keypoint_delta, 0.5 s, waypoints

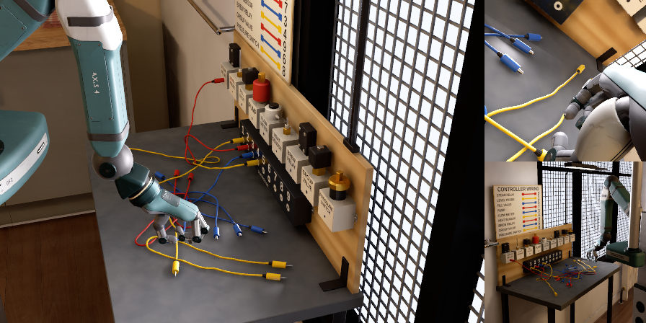R -125 761 980, 3 100 -3, 100 -3 -2, 11, tips 17 29 106, 18 66 108, 6 44 74. Base. Camera 808, 0 50 87, 100 0 0

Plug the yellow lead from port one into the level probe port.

R490531489498499472506498479t499500500i500500500m500500500 B500500499
